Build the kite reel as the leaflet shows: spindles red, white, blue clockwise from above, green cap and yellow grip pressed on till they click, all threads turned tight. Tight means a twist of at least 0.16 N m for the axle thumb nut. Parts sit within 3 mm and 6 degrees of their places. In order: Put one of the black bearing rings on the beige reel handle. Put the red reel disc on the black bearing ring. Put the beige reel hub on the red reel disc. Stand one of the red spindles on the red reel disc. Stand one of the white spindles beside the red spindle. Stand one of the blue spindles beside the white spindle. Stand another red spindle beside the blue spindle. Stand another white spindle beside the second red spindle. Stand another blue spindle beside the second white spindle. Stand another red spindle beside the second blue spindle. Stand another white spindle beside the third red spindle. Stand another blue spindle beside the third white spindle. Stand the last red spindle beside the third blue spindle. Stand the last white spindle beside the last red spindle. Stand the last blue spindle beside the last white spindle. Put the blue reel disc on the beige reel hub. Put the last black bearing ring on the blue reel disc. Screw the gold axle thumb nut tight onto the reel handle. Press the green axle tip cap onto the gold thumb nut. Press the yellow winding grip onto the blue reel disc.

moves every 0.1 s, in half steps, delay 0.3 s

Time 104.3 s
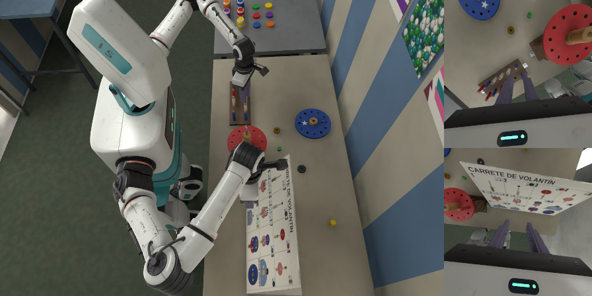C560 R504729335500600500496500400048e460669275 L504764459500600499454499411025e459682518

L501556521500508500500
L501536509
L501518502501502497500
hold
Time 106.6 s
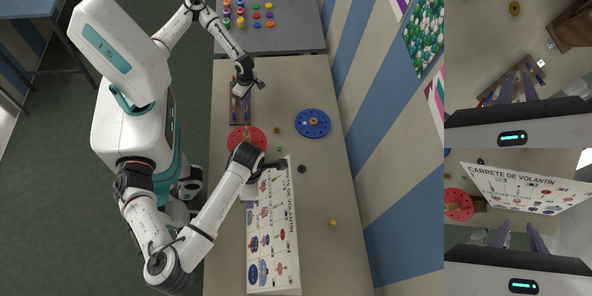C560 R504729335500600500496500400048e460669275 L505791468500600500446500416025e459694520

hold
L500500500500500500495
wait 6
L500488500
L500470500
L500444496
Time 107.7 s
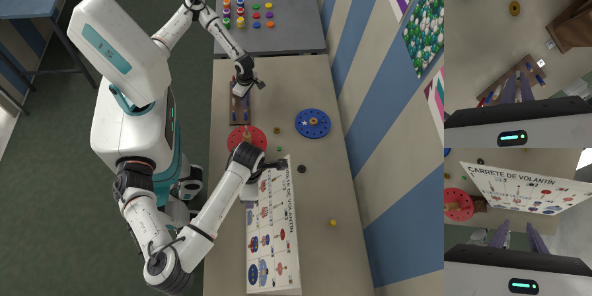C560 R504729335500600500496500400048e460669275 L505791468500600500446500416013e459694520

L498424492
L498410485
L497404476e499460494
L497402464
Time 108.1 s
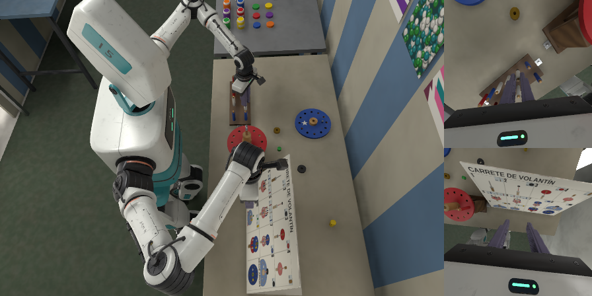C560 R504729335500600500496500400048e460669275 L505779467500600499446500416013e456691521

L496406455
L495412449
L493414443
L493418436e526450463
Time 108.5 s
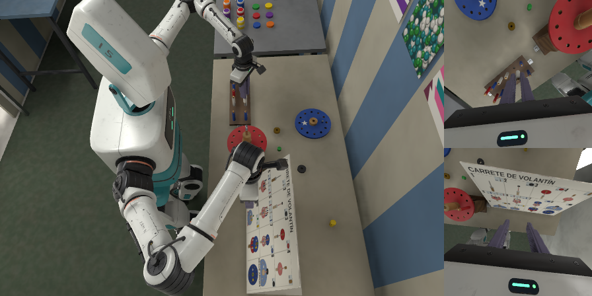C560 R504729335500600500496500400048e460669275 L504758460501600500446500416013e457683519

L492424430e528446454
L492428425e531450448
L493434420e531454443
L492440415e532456438
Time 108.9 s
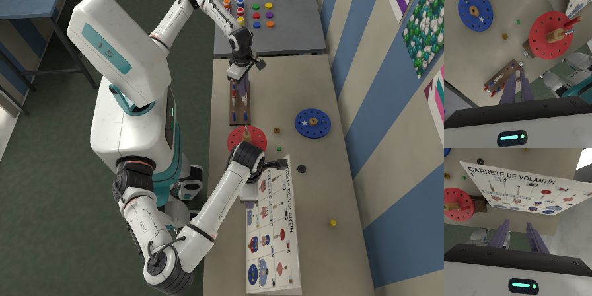C560 R504729335500600500496500400048e460669275 L502740447500600500446500416013e463672511

L490448412e531458432
L490456408e529460426
L490468403e529468421
L490486400e530476418
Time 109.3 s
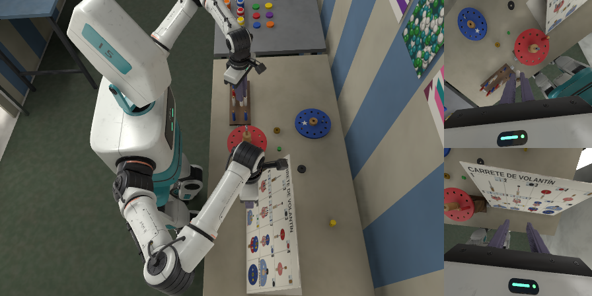C560 R504729335500600500496500400048e460669275 L500727428500600500446500416013e470662497

L490508400e530486418
L491540414
L493568431
L498588459
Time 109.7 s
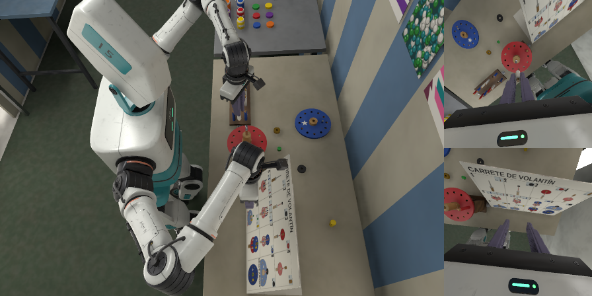C560 R504729335500600500496500400048e460669275 L497723407500600501446500416013e476656478

L500600481499502498500e526532482
L500598496e523532491
L500586500e520532495
L500562500e514524496
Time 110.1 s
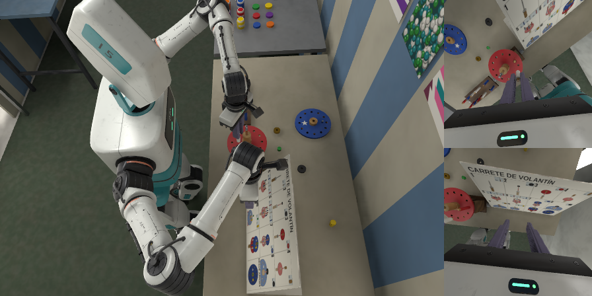C560 R504729335500600500496500400048e460669275 L496741396500600501446500416013e482662469

L500538500
L500518500
hold
hold
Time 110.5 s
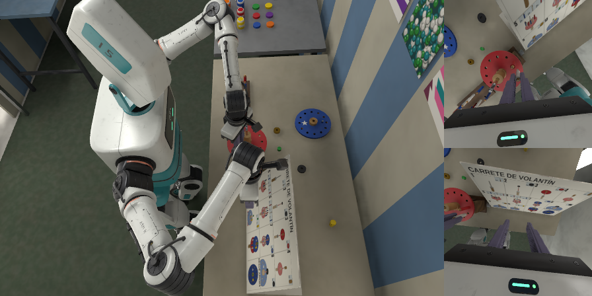C560 R504729335500600500496500400048e460669275 L496755396500600500445500416013e486667468

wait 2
L501500502
L501504502
L501508502
L500508500
L500508500
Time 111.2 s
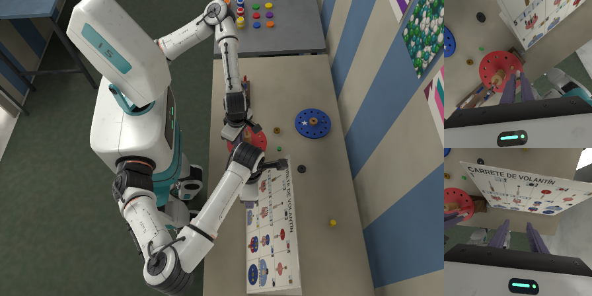C560 R504729335500600500496500400048e460669275 L496756396500600500445500416013e486667468

L500508500
L500508500
L500508500
L498506501
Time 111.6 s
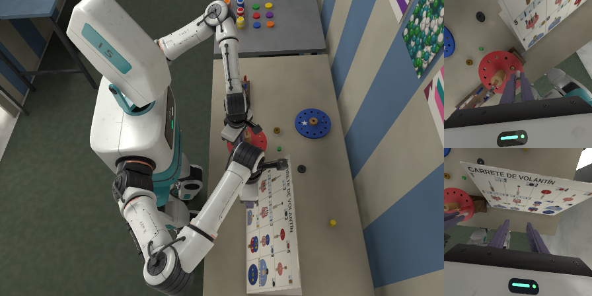C560 R504729335500600500496500400048e460669275 L497758396500600500445500416013e486668467

L498504501
hold
hold
hold
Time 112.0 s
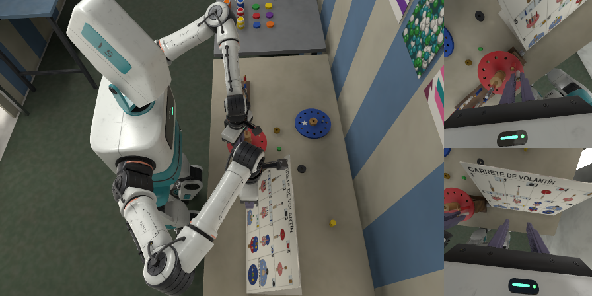C560 R504729335500600500496500400048e460669275 L496759396500600500445500416013e487669467

L502500499500500500512
hold
hold
hold
hold
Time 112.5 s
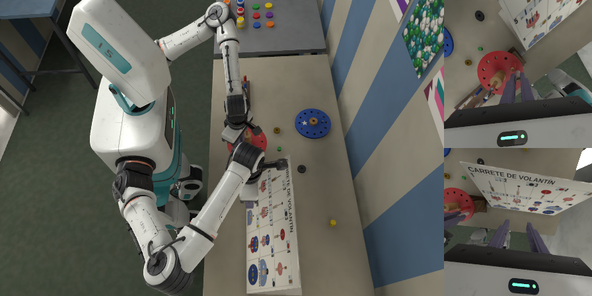C560 R504729335500600500496500400048e460669275 L497760396500600500445500416013e487669467

hold
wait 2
L500486500
L500470500
L498444501
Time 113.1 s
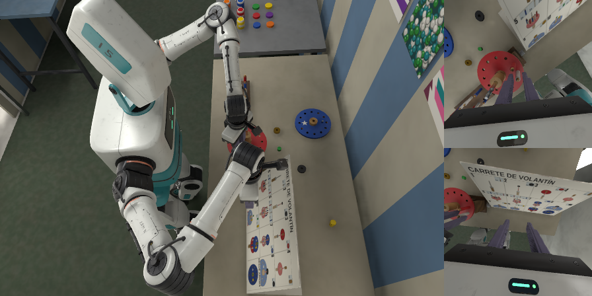C560 R504729335500600500496500400048e460669275 L497760396500600500445500416025e487669467

L500424504e479466511
L503412517500502500500e473462521
L504414533500506500500e473470536
L504438556501506502500e474484553
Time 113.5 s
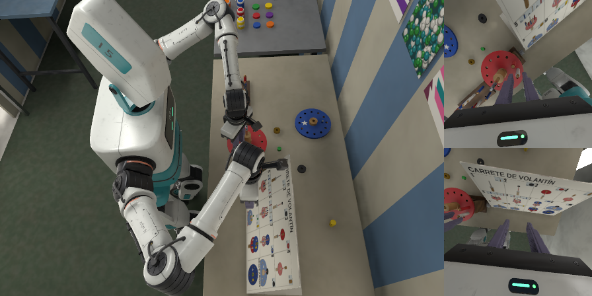C560 R504729335500600500496500400048e460669275 L497748397501600500445500416025e484664469

L508470577501504502500e475500570
L511504590500504500500e474516580
L511528594500506500500e475528581
L510546592501506502500e476536576
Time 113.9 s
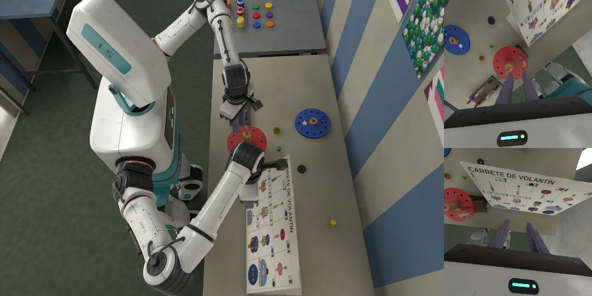C560 R504729335500600500496500400048e460669275 L498735408500600500442500418025e478661481

L510556588501506502500e475538570
L509564584503506501500
L510568581502506499500
L508572575
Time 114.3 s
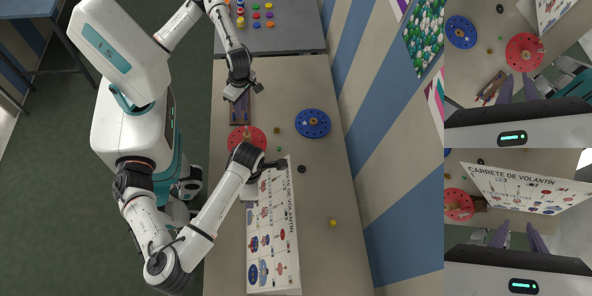C560 R504729335500600500496500400048e460669275 L500744428500600499439499421025e472668498

L507574573500504500500
L507578569502506499500
L507582561502506499500e478536530
L505580551500506500500
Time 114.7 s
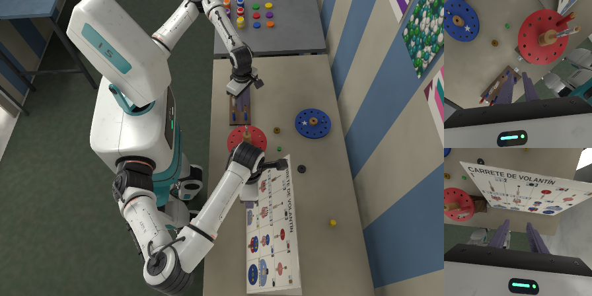C560 R504729335500600500496500400048e460669275 L502759445500600499436499423025e467679510

L505574539500504500500
L505556523502502499500
L501536509
L501516502
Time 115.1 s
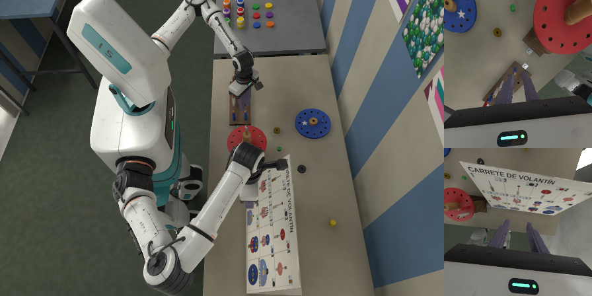C560 R504729335500600500496500400048e460669275 L504777457500600499433499426025e463687516

L500504500
L500500500
hold
hold
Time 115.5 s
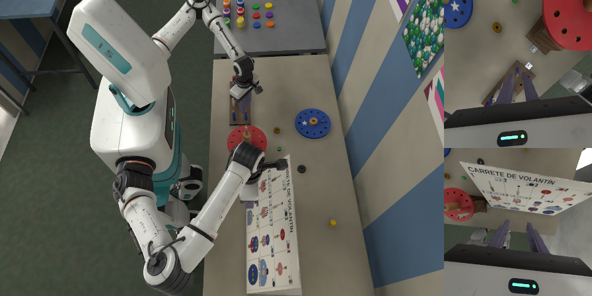C560 R504729335500600500496500400048e460669275 L504782458500600500432500426025e463689516

L503510501
L504522500
L503534501
L501538502
L500530500
L500518500e507502493
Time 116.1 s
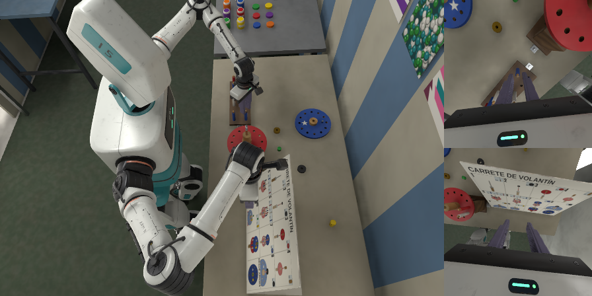C560 R504729335500600500496500400048e460669275 L505785458500600500432500426025e465691515

L500508500
hold
L500500500
L500500500500502500483
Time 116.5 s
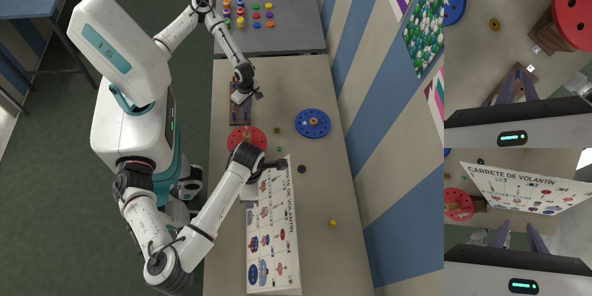C560 R504729335500600500496500400048e460669275 L505791458500600500432500427025e466692514

hold
L500500500500500500500
hold
hold
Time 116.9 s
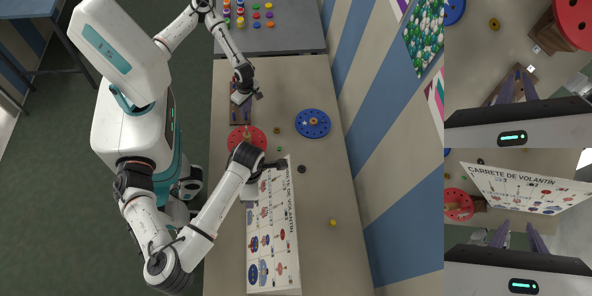C560 R504729335500600500496500400048e460669275 L505791458500600500432500427025e466692514

hold
L500500500500500500495
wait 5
L500486500
L499468498
L497442488500504500500
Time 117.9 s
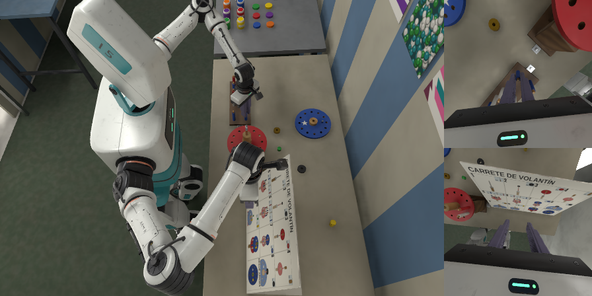C560 R504729335500600500496500400048e460669275 L505791458500600500432500427013e466692515

L494422475500508500500
L491412459501510502500e508456483
L488410446501512502500e514452477
L486412438501512502500e519452470
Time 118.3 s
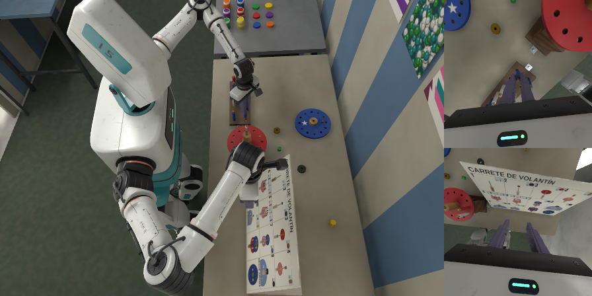C560 R504729336500600500496500400048e460669275 L504779455501600500430500429013e464688515

L484416432499512503500
L484420428498512501500
L482424424498512501500
L480430418500512500500
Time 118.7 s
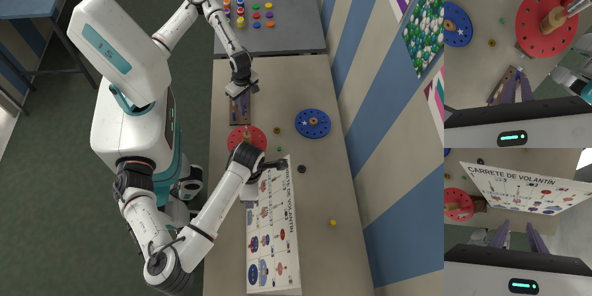C560 R504729335500600500496500400048e460669275 L501759442500600500424500436013e468677508

L480436414500512500500e527454434
L479446409498512501500e528456427
L479462405498512501500e529466421
L480494411498510501500
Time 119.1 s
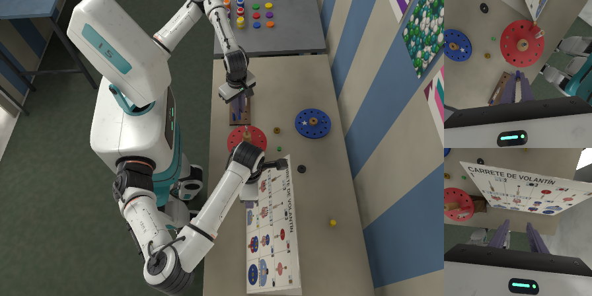C560 R504729335500600499496499400048e460669275 L496744425500600501418501443013e474668496

L482528424498510501500
L488560451497510499500
L494578471499510498500
L497566488e517524482
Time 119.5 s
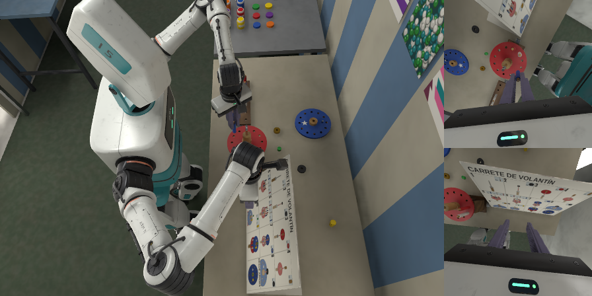C560 R504729335500600500496500400048e460669275 L492742406499600501413500450013e481664479

L500542496498504501500e507512493
L500518500e503506501
Le501502502
hold
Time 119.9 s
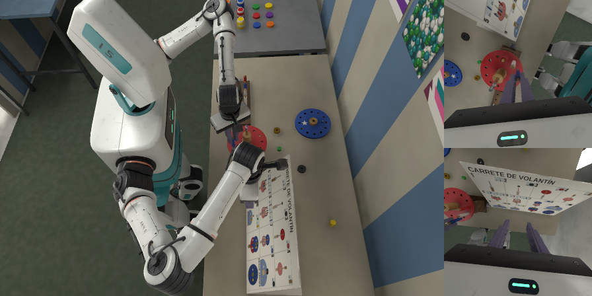C560 R504729335500600500496500400048e460669275 L491755402500600500411500454013e485669474

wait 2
L500502500
L503504501
L503508501
L502508499
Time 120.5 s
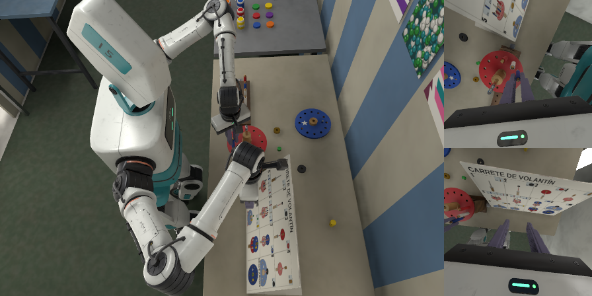C560 R504729335500600500496500400048e460669275 L491756402499600500411499455013e485669474

L500510500
L500510500
L500510500
L500508500
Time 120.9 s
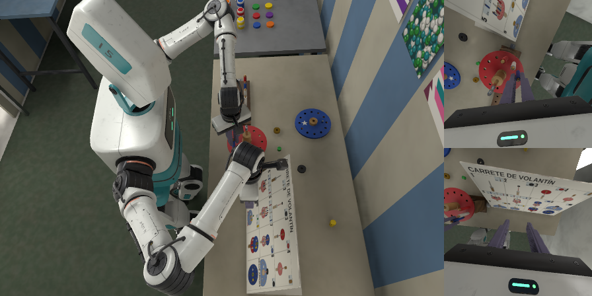C560 R504729335500600500496500400048e460669275 L491757402499600500411499455013e486670474

L500506500
hold
hold
hold
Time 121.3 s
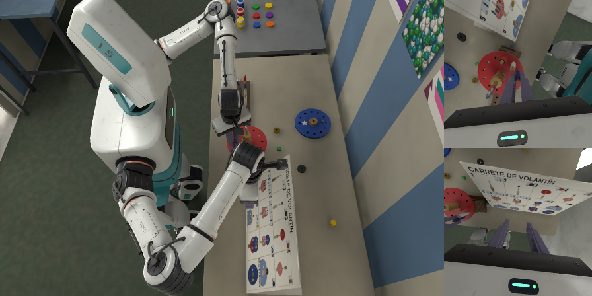C560 R504729335500600500496500400048e460669275 L491759402499600500411499455013e486671474

L500500500500500500512
hold
hold
hold
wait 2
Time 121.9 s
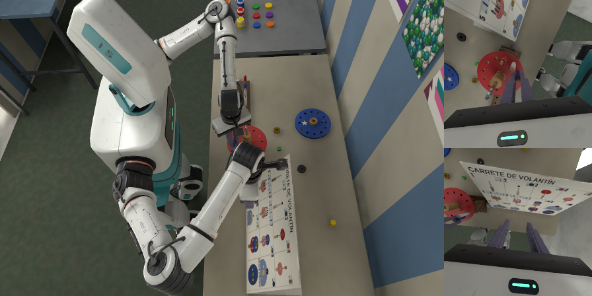C560 R504729335500600500496500400048e460669275 L491760402499600500411499455025e486671474

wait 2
L498486501
L499470503
L500450512
L499438522
L499448552
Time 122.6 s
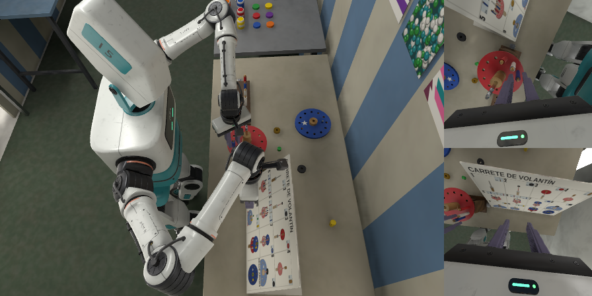C560 R504729335500600500496500400048e460669275 L491758402499600500411499455025e485670475

L498470581e460490576
L498494600
L499512604
L498526604502500499500
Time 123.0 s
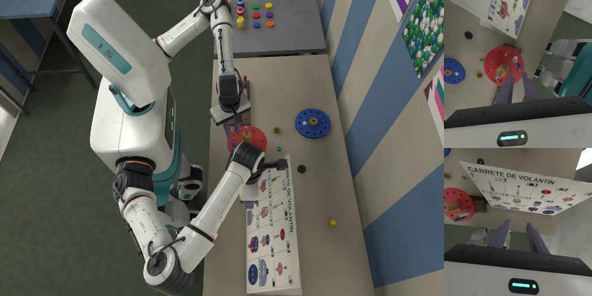C560 R504729335500600500496500400048e460669275 L491746410500600500411500455025e479666486

L498534604
L499538602e440538577
L498542600e434538569
L499544597e433542563
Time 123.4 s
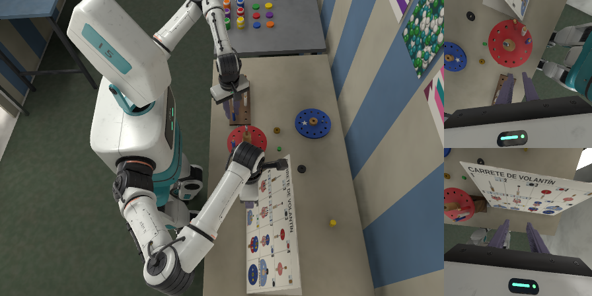C560 R504729335500600500496500400048e460669275 L491750433500600499411500455025e468674507

L499546597e431548556
L499550597e429548549
L499552597e430546539
L499552594e429546534
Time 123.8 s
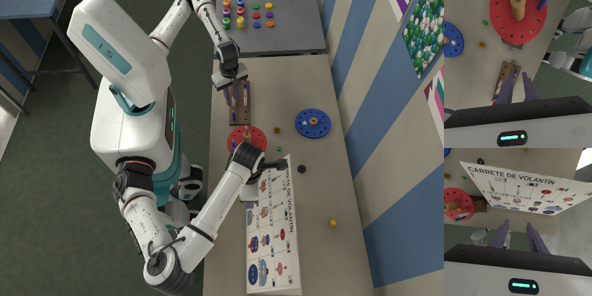C560 R504729335500600500496500400048e460669275 L491759455500600499411500455025e452684522

L500554592e434542527
L499556585e445534517
L500552573e457524510
L501540547
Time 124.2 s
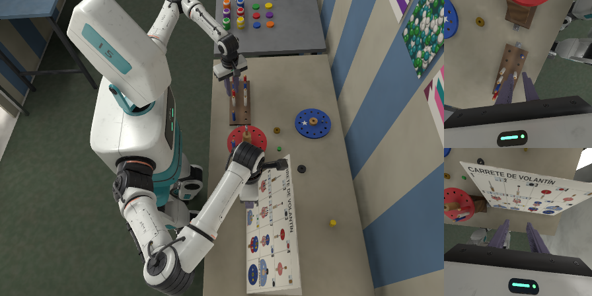C560 R504729335500600500496500400048e460669275 L491770476500600499411500455025e437694530

L502526522
L499514510
hold
hold
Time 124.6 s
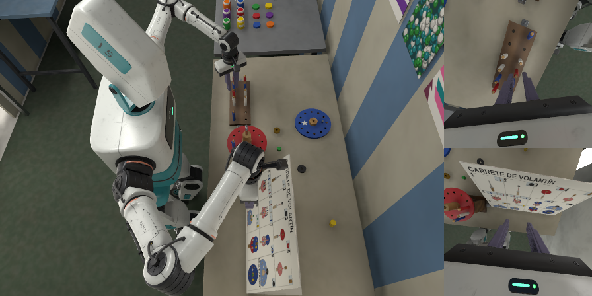C560 R504729336500600500496500400048e460669275 L491781489500600500411500455025e431698531

hold
hold
L504508500
L506520501
L504532502
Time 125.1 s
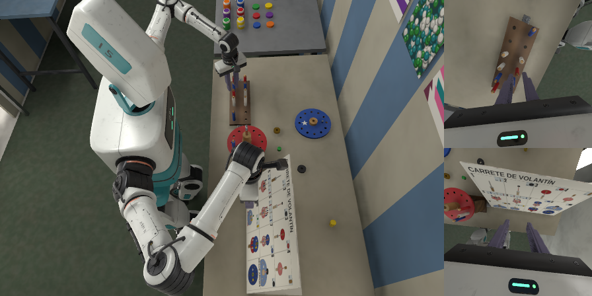C560 R504729335500600500496500400048e460669275 L491782490500600500411500455025e430698531

L500538500
L499532498
L500518500
L500508500
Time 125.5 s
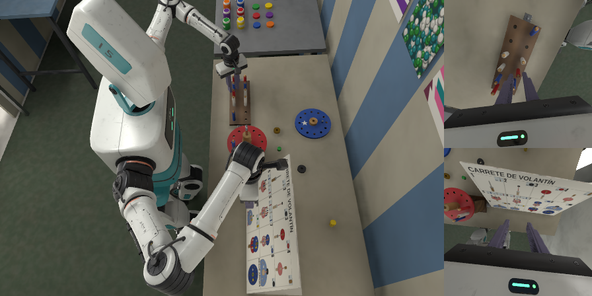C560 R504729335500600500496500400048e460669275 L492787490500600500411500455025e433698531

hold
hold
L500498500500498500483
hold
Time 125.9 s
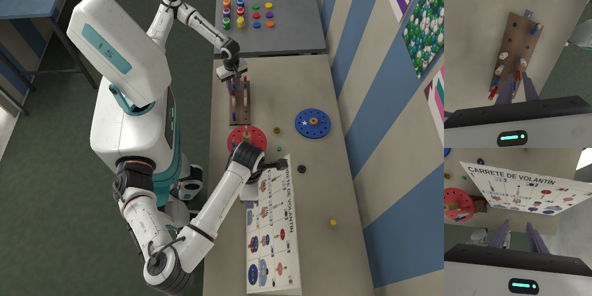C560 R504729335500600500496500400048e460669275 L492791490500600500411500455025e434699531

hold
hold
hold
hold
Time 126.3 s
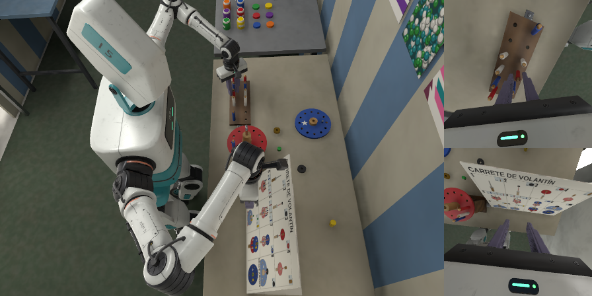C560 R504729335500600500496500400048e460669275 L492790490500600500411500454019e433699531

L500500500500500500495
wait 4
L500488500
L500472500500502500500
L501448494500506500500
L501428486500510500500
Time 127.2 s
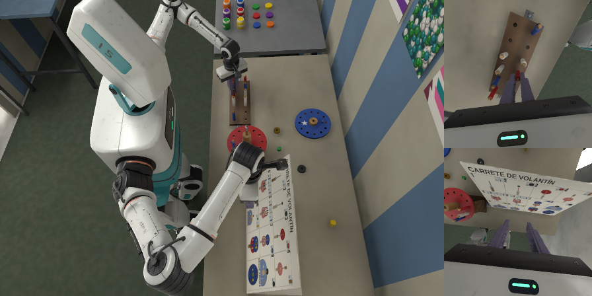C560 R504729335500600500496500400048e460669275 L492789490500600500411500454013e433699531

L499416468500514500500
L497416450499516503500
L499424433499516503500
L498436421501516502500
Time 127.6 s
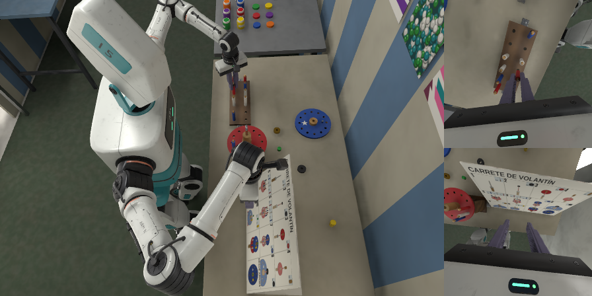C560 R504729335500600500496500400048e460669275 L492775486501600500408501460013e431697531

L498448412500516500500
L499456407498516501500
L498462402498516501500
L497470401498516501500e574454452
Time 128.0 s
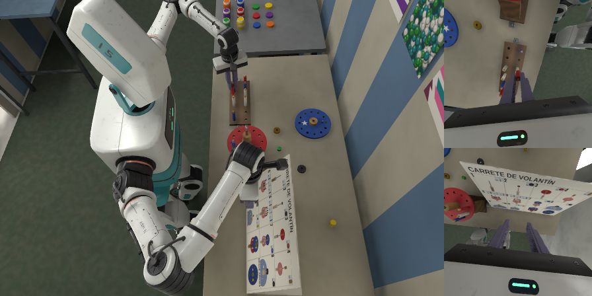C560 R504729335500600500496500400048e460669275 L491760470501600501404501472013e443690527

L497476401498516501500e573454443
L499480400497516499500e572462437
L500486397497516499500e572470430
L497492396498516501500e571474421
